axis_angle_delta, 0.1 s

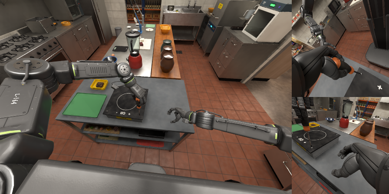R 417 -118 173, -10 51 -85, 98 21 1, 44, tips 13 11 105, 20 68 105, 6 68 105, -8 34 55, -18 33 50. L 454 83 256, 0 0 -100, 47 88 0, 25, tips 13 -19 104, 20 -56 106, 5 -58 105, -9 -36 47, -18 -35 43. Base. Head 6 51. Camera 128 7 722, 62 6 -78, 10 -99 0

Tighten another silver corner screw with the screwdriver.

right position: 0.0 0.0 0.0; thumb: 0.0 0.0 0.0; index: 0.0 0.0 0.0; ring: 0.0 0.0 -0.1; little: 0.0 0.0 0.0
left position: 0.0 0.1 -0.1; rotation: 0.18 0.45 0.87 0.2; gripper: 1.0; thumb: 0.1 -2.0 -0.6; index: -0.1 0.9 -0.2; middle: 0.0 1.0 -0.3; ring: 0.0 0.0 0.0; little: 0.0 0.0 0.0
base: 0.0 0.0 0.0
